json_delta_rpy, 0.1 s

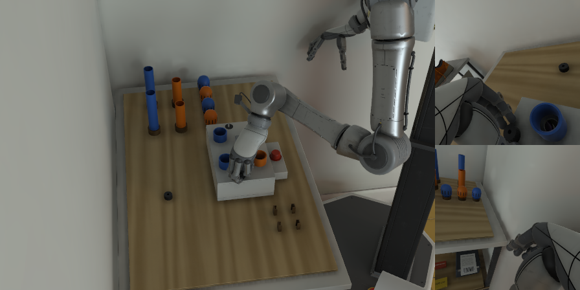R 275 -204 900, 5 33 -94, 99 -11 1, 104, tips 9 -10 133, 25 112 135, 7 113 135, -11 113 131. L 355 407 899, 1 -1 -100, -12 -99 0, 28, tips 15 -29 134, 26 -73 136, 7 -72 135, -11 -43 71. Base. Camera -49 1510 2079, 29 -68 -68, -92 -39 -1

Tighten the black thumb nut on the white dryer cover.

{"right": {"position": {"x": -0.3, "y": 0.1, "z": 0.2}}, "left": {"position": {"x": -0.3, "y": 0.1, "z": 0.2}, "grip": 0.26}}
